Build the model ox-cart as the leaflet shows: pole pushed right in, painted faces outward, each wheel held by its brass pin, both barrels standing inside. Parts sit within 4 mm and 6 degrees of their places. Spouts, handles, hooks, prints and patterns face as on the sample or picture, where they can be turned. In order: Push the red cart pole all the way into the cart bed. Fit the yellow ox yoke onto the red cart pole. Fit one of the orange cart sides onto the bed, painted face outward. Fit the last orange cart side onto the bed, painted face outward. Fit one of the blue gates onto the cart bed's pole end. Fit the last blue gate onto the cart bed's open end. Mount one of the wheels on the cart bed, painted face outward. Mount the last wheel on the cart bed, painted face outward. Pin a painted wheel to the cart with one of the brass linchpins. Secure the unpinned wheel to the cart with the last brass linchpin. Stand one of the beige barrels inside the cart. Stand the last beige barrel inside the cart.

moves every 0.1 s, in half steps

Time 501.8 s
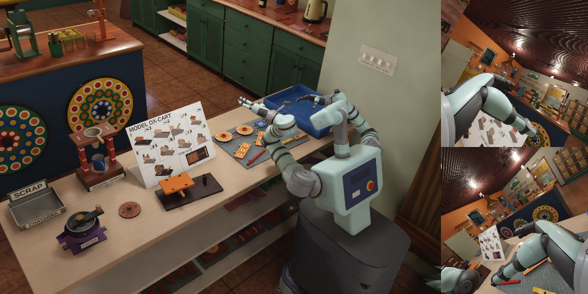C537 R621759691429508430429499571081t513490603i518589604m503590605e720808693 L539717619465510593589534530081t513510603i518411604m503410605e571777631

R500496497 L501498496
Rm500499500
Ri498500500m500484499
Ri496500500m500463488 L500496494
Ri496500500m501453468
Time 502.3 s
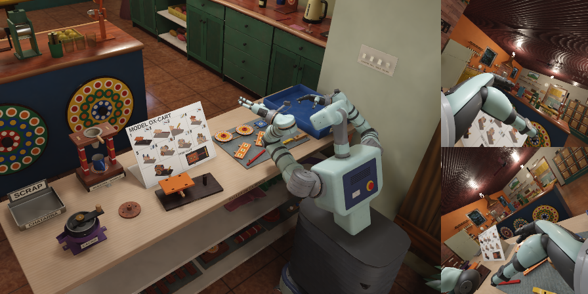C537 R621759691429508430429499571073t513490603i515589604m503562599e720808693 L539716619465510593589534530081t513510603i518411604m503410605e571777631

Ri497500500m502464463
Rm501484473
hold
Rm500498494
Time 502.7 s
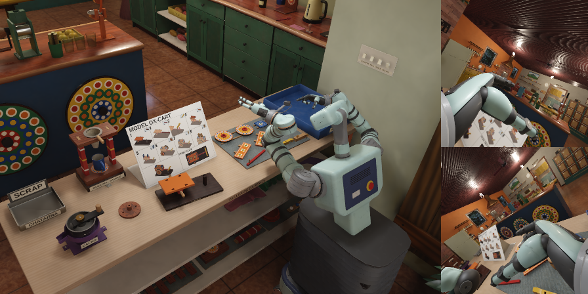C537 R621759691429508430429499571061t513490603i513589604m505537566e720808693 L539716619465510593589534530081t513510603i518411604m503410605e571777631

Rm500499496 Lm500501500
R504492501503500497500t500506501i500495501 L498504496497500500500t500494501i500506501m500506500
R510484506506502492500t500511501i500489501 L494512498490502499500t500489501i500511501m500512500
R523486517510504488500t500512501i500488501 L486528501480504499500t500489501i500512501m500512500
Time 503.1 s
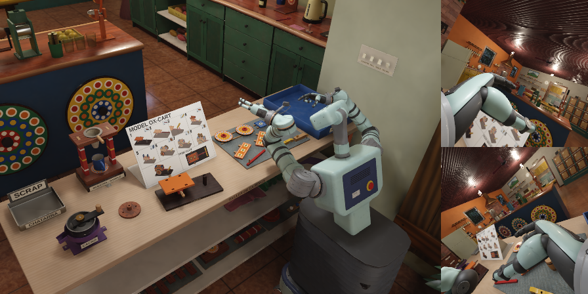C537 R622757693429513431430499571048t513497604i513580605m505536563e721805693 L538719620466515593590535527071t513503605i518420606m503419605e572777631

R536500526517504480500t500513500i500487500 L478548505473506498500t500488500i500511500m500512500
R540522527521506476500t500512500i500487500 L472560508467506498500t500489500i500511500m500512500
R536542523522506474500t500512500i500488500 L470564511464508499500t500488500i500511500m500512500
R530556518522506474500t500513500i500488500 L468566510464510499500t500488500i500511500m500512500e502530501
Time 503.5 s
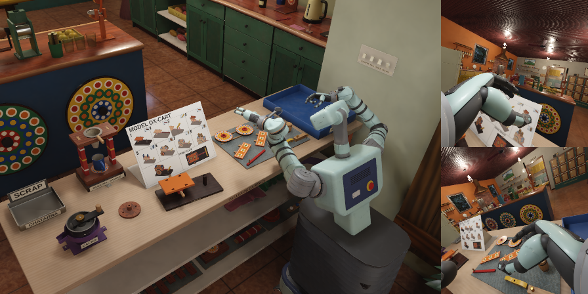C537 R631765699431536438433500574027t513511605i513565605m505536563e730798691 L532734623472539588591540512044t513489605i518433606m503433605e578779633

R526560512522506474500t500511500i500490500 L468568510466512500500t500495500i500502500m500501500e494532498
R522564508521506473500t500508500i500495500 L467568508467514501500t501482497i500510498m500505499e491534498
R520566507522506474500t500502500i500496500 L465570510467516501500t500499500i500503500m500503500e487536494
R518570507522506474500i499500500 L464572511467518501500t500496499i500505499m500503499e484542491
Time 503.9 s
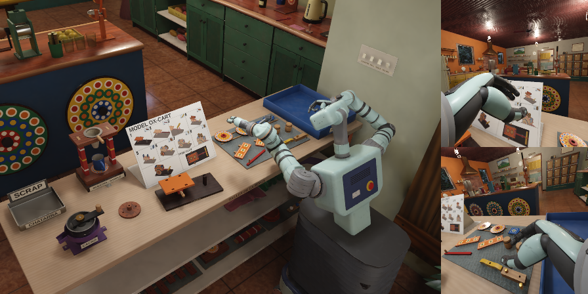C537 R635779702436556447436501577015t513520605i513559605m505536563e738795686 L526749625480557580591541494026t513478604i518441605m504438605e577785633

R516574506522506471500t500507498i500491498m500501498 L464576511469520502500t501486496i500511497m500508498e482548490
R512578502521506473500t500502500i500499500m500501500 L465574510472518502500t500502500i500499500m500501500e482548490
R505580497521506476500t500507498i501493498m500500499 L471566509477516502500m500499501e485546490
R501568496518504479500t501513496i502488496m501500497 L478542505484512500500t499510502e488530490
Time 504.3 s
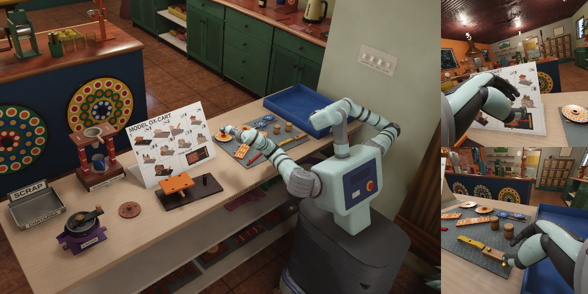C537 R638798704447575460440500580009t513523604i513554605m505537562e742792683 L518766628489573568588539472023t513477603i518442605m503441605e575793631

R497548492513502485500t500499501i500502501m500500501 L488516498492506501500e492510494
R496530489509502489500i499507502m500500501 L485508495496502502500e482522490
R497516492t499492502 L472520499e454564471
R495504496 L462534504
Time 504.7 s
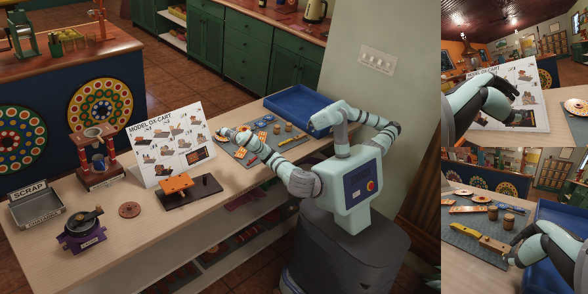C537 R637807703453582466442500581010t513523604i513556605m505537562e743790683 L513772630491576564587538468030t513482604i518440605m503440605e570799628

R497498497501500498500 L464542506
Rt500499500 L473532504
R501498496500500500500 L501498496
R500496497 L500498497500500500500
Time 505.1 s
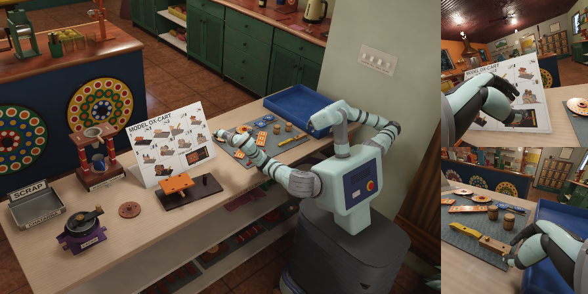C537 R637807703453582467442500581012t513522604i513557605m505537562e742790683 L511774630491576565587538468030t513482604i518440605m503440605e566807624

hold
hold
hold
L500496494
L500496494500500500500e509492508
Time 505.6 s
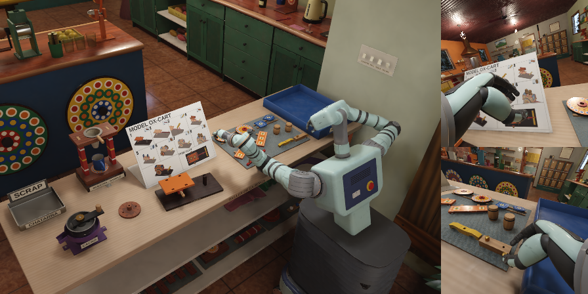C537 R637807703453582467442500581012t513522604i513557605m505537562e742790683 L510775630491576564587538468030t513482604i518440605m503440605e566807624

Le517486511
Le517484511
L502496494
hold
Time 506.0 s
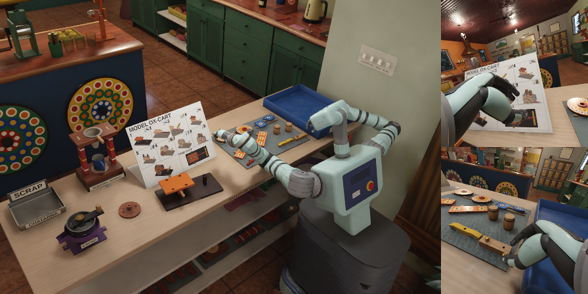C537 R637807703453582467442500581012t513522604i513557605m505537562e742790683 L510774630490576565587538468030t513482604i518440605m503440605e568804626

hold
hold
R497508495
R497518492
R495522490
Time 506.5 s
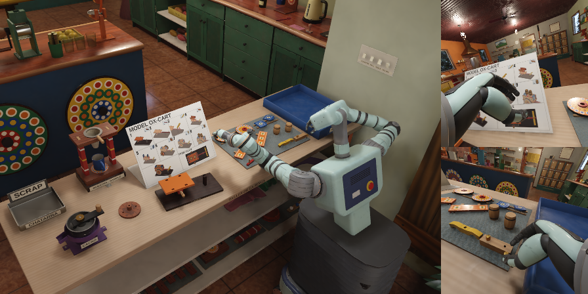C537 R637809702453582467442500581012t513522604i513557605m505537562e742791683 L510774630490576565587538468030t513482604i518440605m503440605e568804626

R494524492
R494518492
R497510495
R498502496
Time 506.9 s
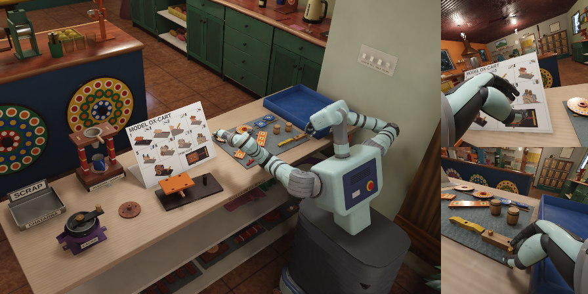C537 R635814701453582467442500581012t513522604i513557605m505537562e742793683 L510774630490576564587538468030t513482604i518440605m503440605e568804626

hold
hold
Rt500503500i499498500
Rt500505500i500496500
Ri500495500
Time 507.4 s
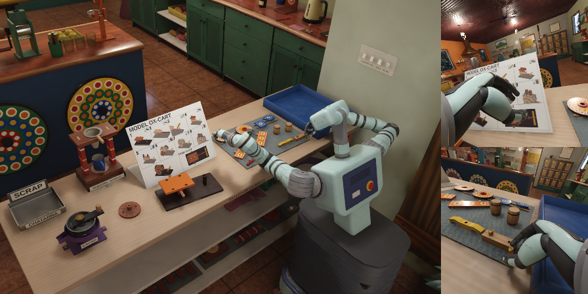C537 R635814701453582467442499581009t513524604i513556605m505537562e741793683 L510774630490576565587538468030t513482604i518440605m503440605e568804626

Rt500504500i500495500 L501496496
Rt500504500i500495500
Rt500504500i500494500
Rt500504500i501494500
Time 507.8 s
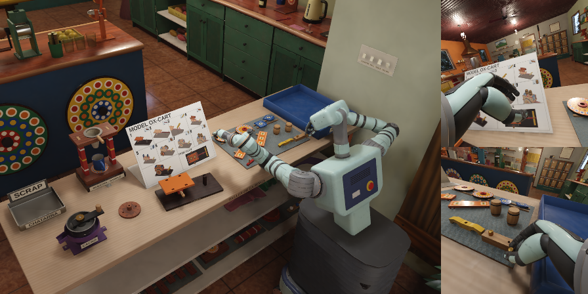C537 R635814701453582467442499581003t513528604i513552606m505536562e741793683 L510774630490576565587538468030t513482604i518440605m503440605e568804626

Rt500504500i501493499
Rt500502499i501495498
Rt500504498i500495498m500500498
R501496498m500500497
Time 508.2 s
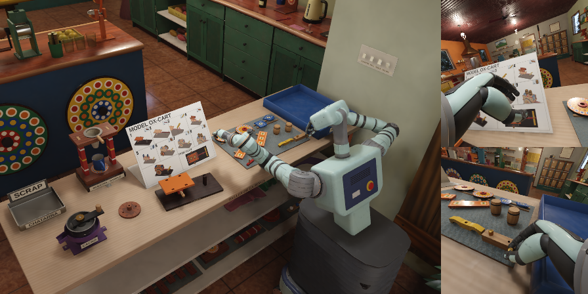C537 R635814701453582467442500581001t513529605i514548606m505537562e742793683 L510774630490576564587538468030t513482604i518440605m503440605e568804626

R501484498i500497499
R501472498m500500497
R500464497
R501462496
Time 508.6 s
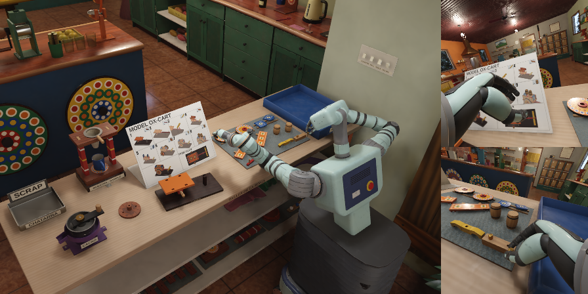C537 R635809701453582467442500581001t513529604i513549606m505537558e741790684 L510774630490576565587538468030t513482604i518440605m503440605e568804626

R501472496
R500482497
R501490498
hold
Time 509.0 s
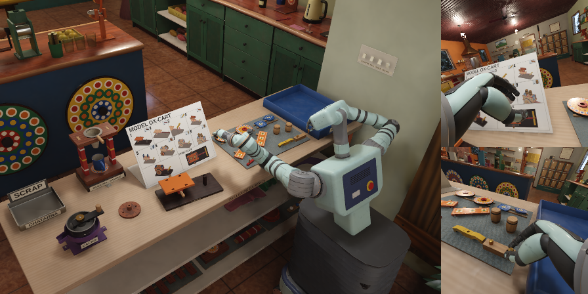C537 R635805701453582467442500581001t513529604i513549606m505537558e741788684 L510774630490576565587538468030t513482604i518440605m503440605e568804626

hold
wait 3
R501494496
hold
R501496496
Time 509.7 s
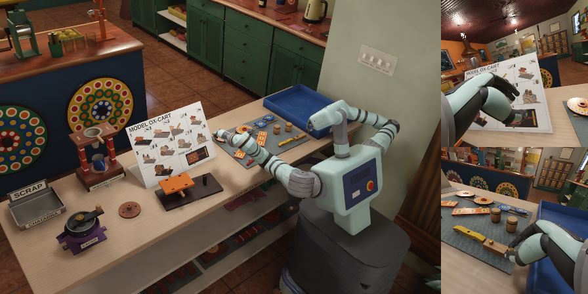C537 R635805701453582467442500581001t513529604i513549606m505537558e741788684 L510774630490576565587538468030t513482604i518440605m503440605e568804626

hold
hold
R490498502499500502500
R478502507
R472504511497500500500
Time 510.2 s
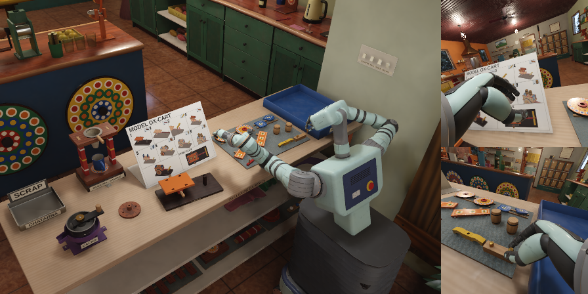C537 R633806702453581466442500581001t513529604i513549606m505537558e739789686 L510774630490576564587538468030t513482604i518440605m503440605e568804626

R474504509497500500500
R483504504499500502500
R496504499
hold
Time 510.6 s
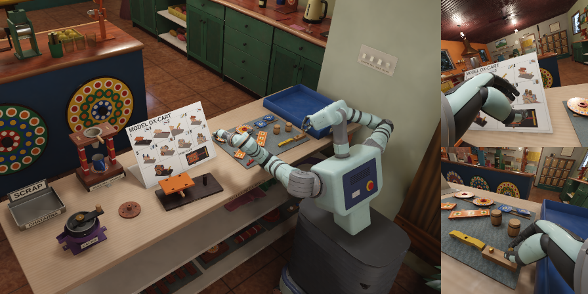C537 R629807704453581465441501581001t513529604i513549606m505537558e735791688 L510774630490576564587538468030t513482604i518440605m503440605e568804626

hold
R500498497t502504499
hold
hold
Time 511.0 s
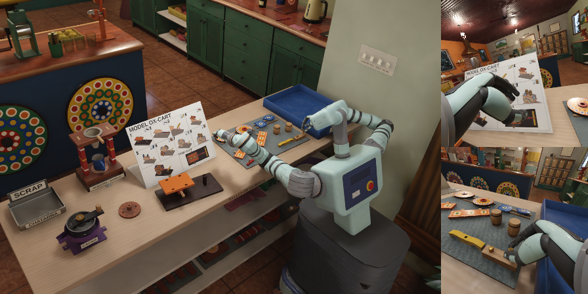C537 R629808703453581465441501581001t514529604i513549606m505537558e735791688 L510774630490576564587538468030t513482604i518440605m503440605e568804626

R501498498503500500500
R501498498506500500500
R500498497
hold
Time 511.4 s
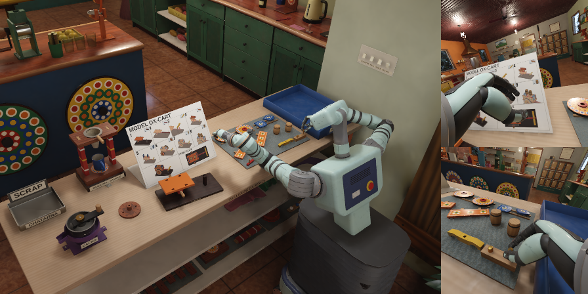C537 R629808704453582467441499581001t514529604i513549606m505537558e735791688 L510774630490576565587538468030t513482604i518440605m503440605e568804626

R500500497
R501504498t499504499
R501506498
R500504497
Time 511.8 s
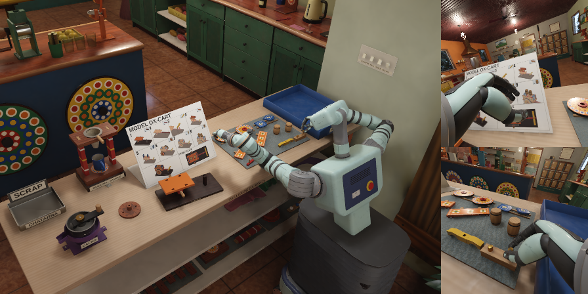C537 R629809704453582467441499581001t514529604i513549606m505537558e735791688 L510774630490576565587538468030t513482604i518440605m503440605e568804626

R501502496
Ri501497499
R501498498
Rt499501501i500498501m500500505
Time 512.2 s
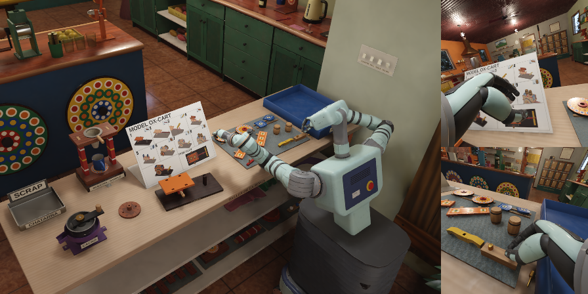C537 R629810704453582467441499581000t513533603i514544604m505537558e736792688 L510774630490576564587538468030t513482604i518440605m503440605e568804626

Rt500501501
R500496497t500502501i500497500
Rt500504500
Rt500502500i501496499
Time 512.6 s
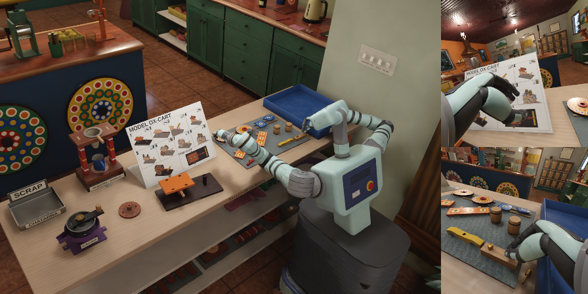C537 R629810704453582467441499581000t513533605i514543606m505537562e735792688 L510774630490576564587538468030t513482604i518440605m503440605e568804626

Rt500504498i501494498m500500498
Rm500500497
R501494496 L502494494
R501482496502500501500m500500497e500482500 L504482493502500501500e507484498
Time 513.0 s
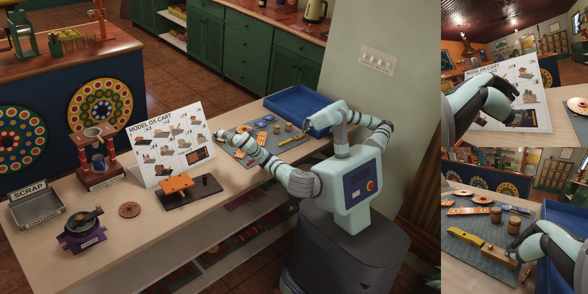C537 R629810704453582467441499581000t512533604i514542605m505537560e735792688 L510774630490576564587538468030t513482604i518440605m503440605e568804626

R501498498500500500500e496504502 L501498496500500500500e500506497
Rt501505499m500500498
Rt501504499i501496499
hold
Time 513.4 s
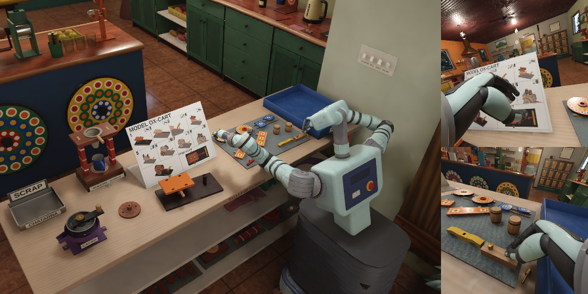C537 R629810704453581466441499581000t513533604i514542605m505537558e735792688 L510775630490576564587538468030t513482604i518440605m503440605e568804626

R501496496
R501490496 L502490491
R501478496502500501500i500497499e501472498 L502478491502500501500e510480498
R501464496e504444493 L504462493e522462493
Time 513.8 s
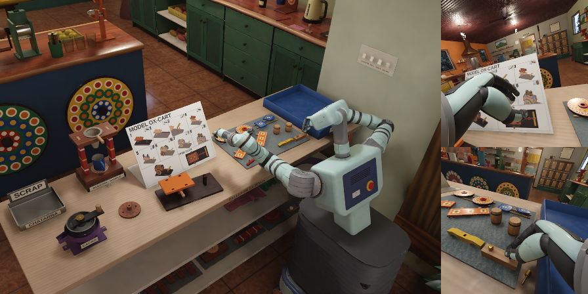C537 R629809703453581466441499581000t513533604i515542605m505537557e736789688 L510774630490576564587538468030t513482604i518440605m503440605e569802626

R504450495e502436491 L506448490e529446488
R505442494i501497499e498438493 L503444490e529438488
R501444496502500501500t500503499e495444493 L502446494500500500500e528438489
R498456499e494454495 L500456497e526448488
